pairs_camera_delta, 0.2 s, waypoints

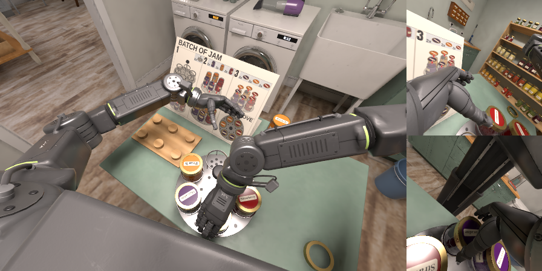R 40 212 447, -3 57 82, -54 68 -49, 81, tips 13 -10 103, 18 88 105, 3 89 106, -11 89 103, -23 85 88. L 78 -47 531, 50 85 -18, -85 44 -29, 81, tips 13 10 103, 18 -89 104, 3 -89 106, -11 -90 102, -23 -87 86. Base. Camera 599, 0 -57 -82

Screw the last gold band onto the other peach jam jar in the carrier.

R: position x=+19 y=-13 z=-26 rotation rx=-0.1 ry=+2.2 rz=+2.7 thumb thumb_x=+0 thumb_y=+0 thumb_z=+0 index index_x=+0 index_y=+1 index_z=+0 middle middle_x=+0 middle_y=+0 middle_z=+0 ring ring_x=+0 ring_y=+0 ring_z=+0 little little_x=+0 little_y=+3 little_z=-2 | L: position x=+0 y=+0 z=+0 thumb thumb_x=+0 thumb_y=+1 thumb_z=+0 index index_x=+0 index_y=+1 index_z=+0 middle middle_x=+0 middle_y=+0 middle_z=+0 ring ring_x=+0 ring_y=+0 ring_z=+0 little little_x=+0 little_y=+0 little_z=+0 | base forward=+0 left=+0 turn_left=+0.0
